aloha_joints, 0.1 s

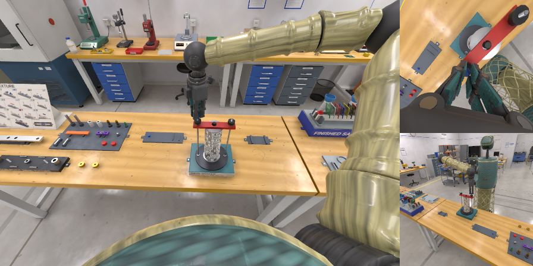R joints 125 44 60 117 -69 -76 145, 639 -150 354, -1 0 -100, -99 -16 1, 11. Torso joints 712. Base. Head -15 46. Camera 128 -22 782, 67 -18 -72, -26 -97 0
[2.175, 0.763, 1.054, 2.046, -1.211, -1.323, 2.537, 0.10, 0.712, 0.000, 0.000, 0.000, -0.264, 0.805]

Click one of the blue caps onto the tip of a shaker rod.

[2.169, 0.760, 1.046, 2.047, -1.220, -1.312, 2.540, 0.00, 0.712, 0.000, 0.000, 0.000, -0.264, 0.805]
